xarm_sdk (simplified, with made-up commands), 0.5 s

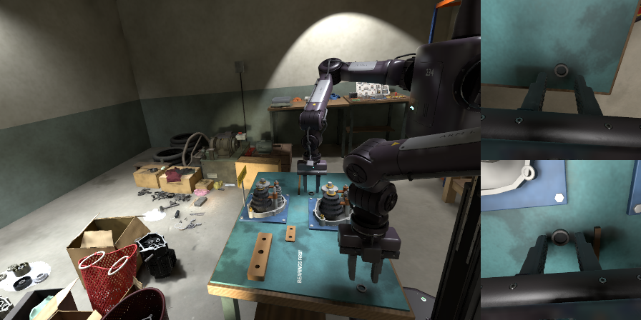R 424 -128 24, 0 0 -100, 100 1 0, 36. L 318 317 47, 0 0 -100, -100 0 0, 35. Base. Camera 439 776 508, 27 -90 -35, -96 -25 -10
right.set_servo_cartesian([423.5, -127.9, 24.4, 179.8, -0.2, 90.4])
right.set_gripper_position(276)
left.set_servo_cartesian([317.5, 317.0, 46.9, -179.8, -0.2, -89.9])
left.set_gripper_position(274)
base.move(0.0, 0.0, 0.0)

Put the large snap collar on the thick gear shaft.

right.set_servo_cartesian([423.1, -127.5, 14.1, 180.0, -0.1, 90.4])
left.set_servo_cartesian([317.4, 317.1, 46.8, -179.8, -0.1, -89.9])
base.move(0.0, -0.1, 0.0)
